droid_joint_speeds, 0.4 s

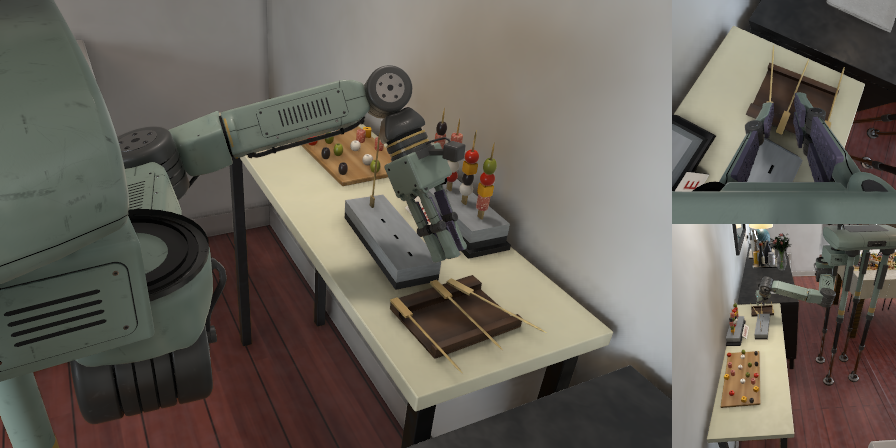R joints -82 89 77 96 58 83 52, 701 153 104, 17 -59 -79, -94 -35 6, 26. Torso joints 599. Base. Camera 182 -425 598, 41 74 -53, 88 -47 4

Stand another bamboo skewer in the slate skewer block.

[0.46, 0.15, 0.09, -0.19, -0.02, 0.34, 0.19, 0.78, 0.000, 0.000, 0.000, 0.000]
